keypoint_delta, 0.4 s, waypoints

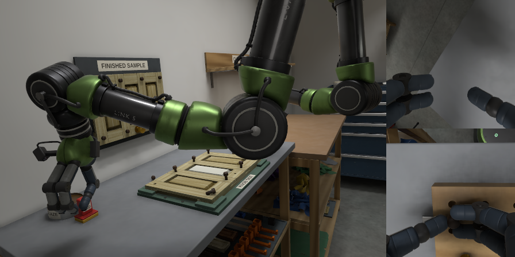R 304 295 1102, 1 100 3, -48 3 -88, 2, tips 0 -11 129, 12 8 129, -12 9 129. L -241 228 448, -3 93 -38, 8 38 92, 36, tips 0 27 129, 12 -26 130, -12 -26 131. Base. Camera 320, -2 19 98, 100 9 0

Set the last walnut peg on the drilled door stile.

R479471462498499497504499504t500504498i500499500m500498500 L500500500t500500500i500500500m500500500 B500500500
